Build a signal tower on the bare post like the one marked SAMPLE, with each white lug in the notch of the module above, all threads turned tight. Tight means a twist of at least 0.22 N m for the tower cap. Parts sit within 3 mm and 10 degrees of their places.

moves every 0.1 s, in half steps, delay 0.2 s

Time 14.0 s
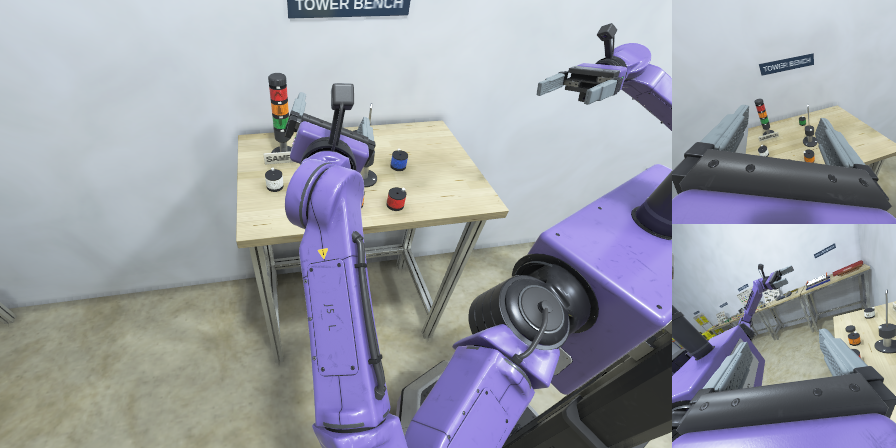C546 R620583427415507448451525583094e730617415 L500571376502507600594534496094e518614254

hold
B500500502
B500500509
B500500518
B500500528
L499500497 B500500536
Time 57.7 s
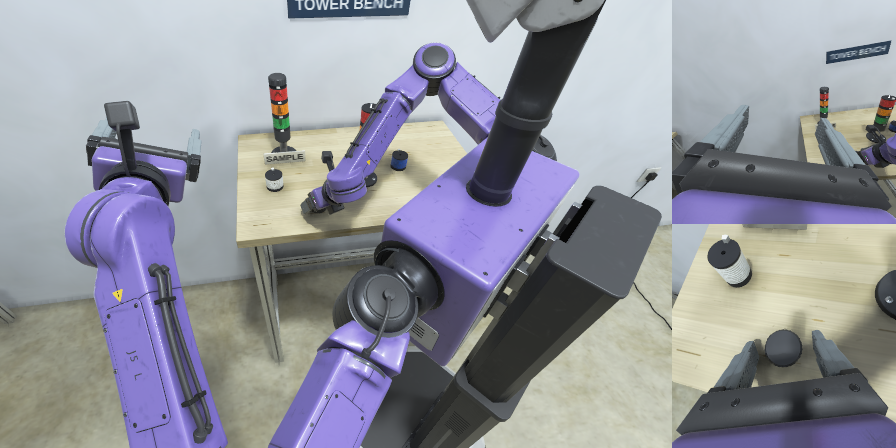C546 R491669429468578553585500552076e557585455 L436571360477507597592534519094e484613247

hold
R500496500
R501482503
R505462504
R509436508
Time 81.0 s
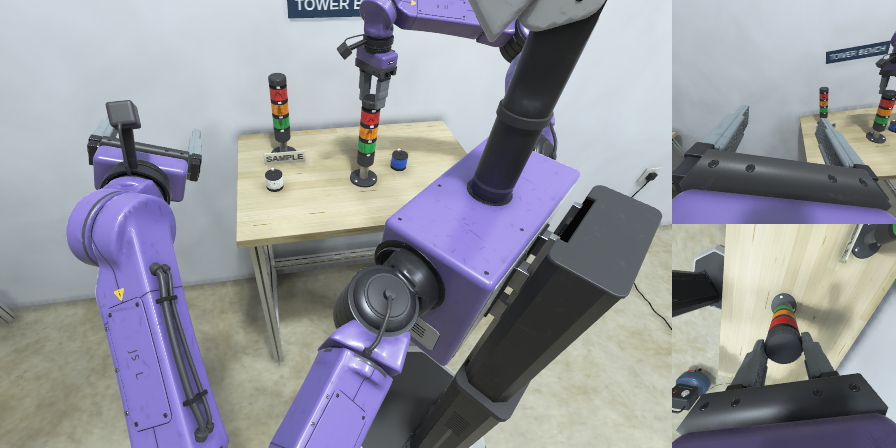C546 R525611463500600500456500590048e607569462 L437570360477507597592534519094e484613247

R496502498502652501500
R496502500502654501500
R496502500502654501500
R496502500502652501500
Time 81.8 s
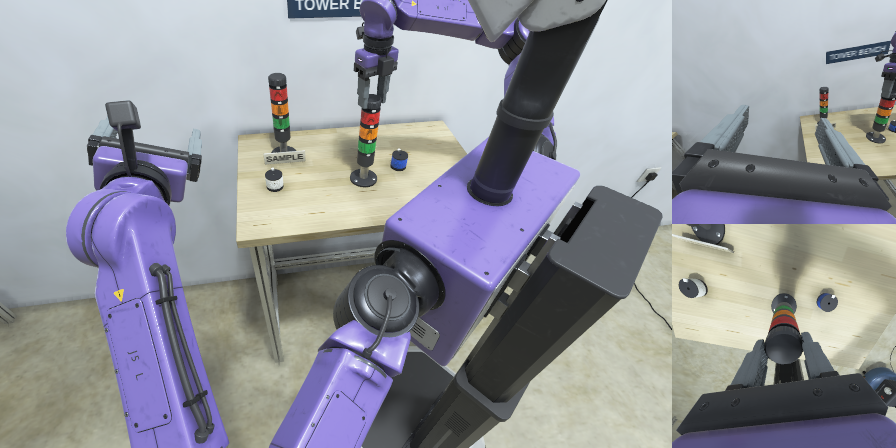C546 R525611462500600499593500537048e607570463 L437571360477507597592534519094e484613246

R497502501500652500500
R499502502500652500500
R499502502500652500500
R499502502500652500500
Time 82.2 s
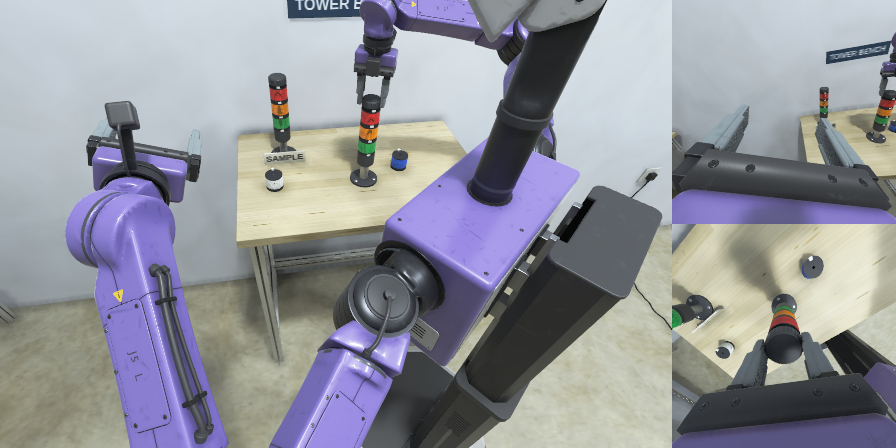C546 R524611462500600500594500466048e607571463 L437571360477507597592534519094e484613246

R499502502500652500500e497512507
R499502502500652500500
R500502500500652500500
R500502500500644500500
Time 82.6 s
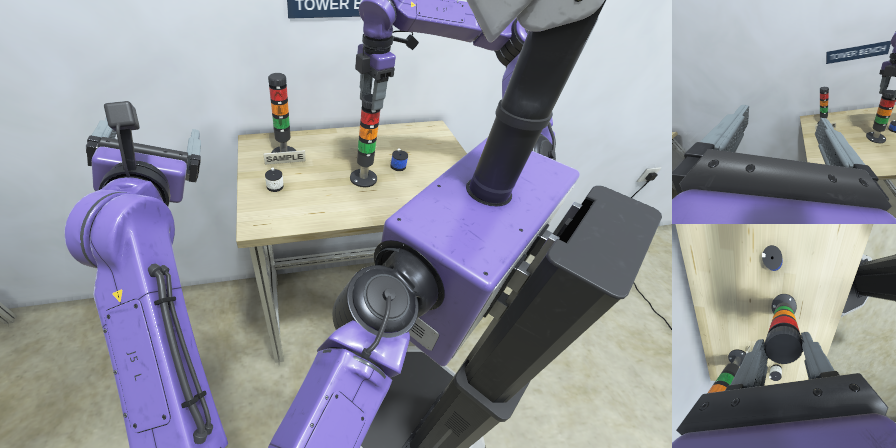C546 R524611463500600500538500408048e607572464 L436571360477507597592534519094e484613246

R500502500500606500500
hold
hold
R501502498500508500500
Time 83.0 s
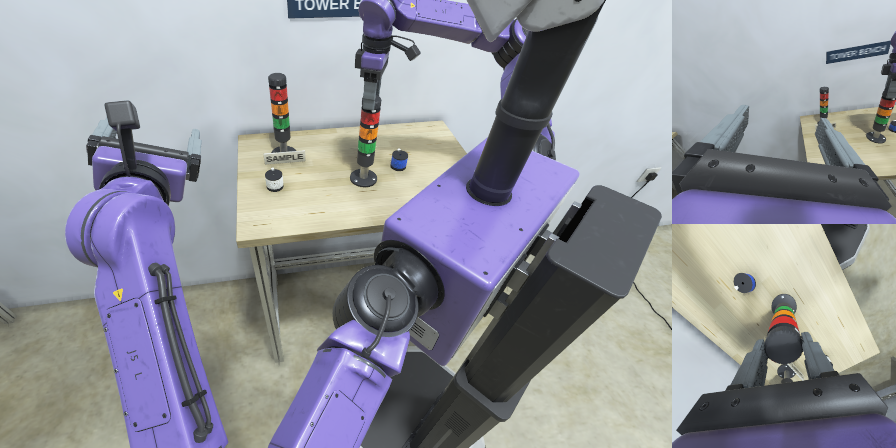C546 R524611463500600500468500405048e606573465 L436571360477507597592534519094e484613247

hold
hold
hold
R500500500500500500500
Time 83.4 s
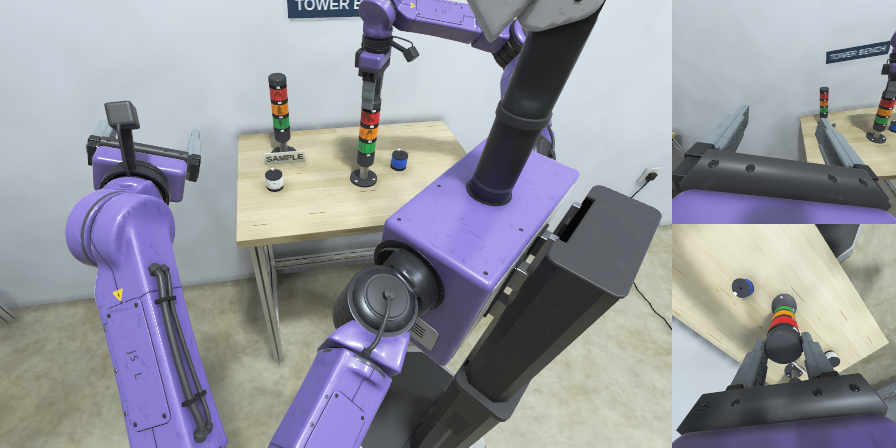C546 R524611463500600500462500408048e606573465 L436571360477507597592534519094e484613246

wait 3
R501500498500488500511
R501502498500470500500
R501502498500434500500
R500500500500398500500
R500500500500370500500
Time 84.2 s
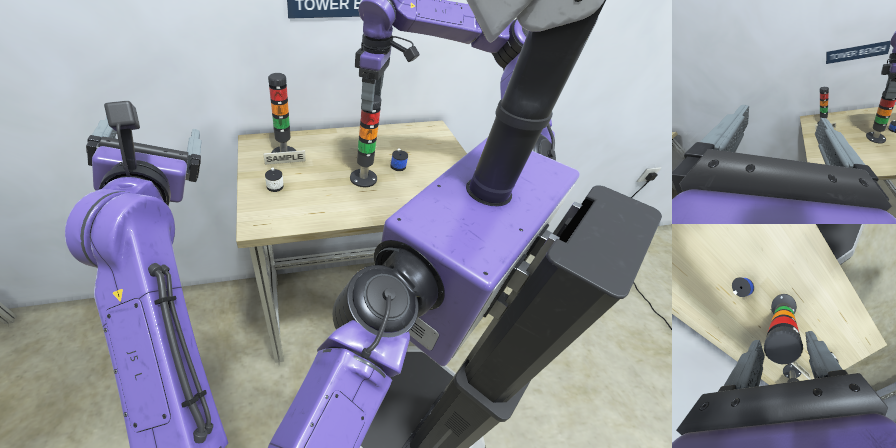C546 R524611463500600500467500406059e606573465 L436571360477507597592534519094e484613246

R500498500500358500500
R500500500500354500500
R500498500500352500500
R500500500500352500500
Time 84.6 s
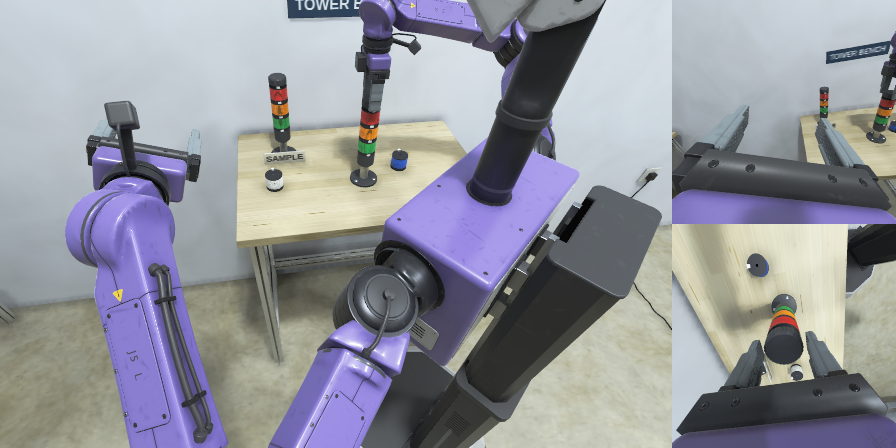C546 R524611463500600500527500404059e607572464 L436571360477507597592534519094e484613246

R500498500500350500500
R500500500500350500500
R500500500500352500500
R500500500500352500500
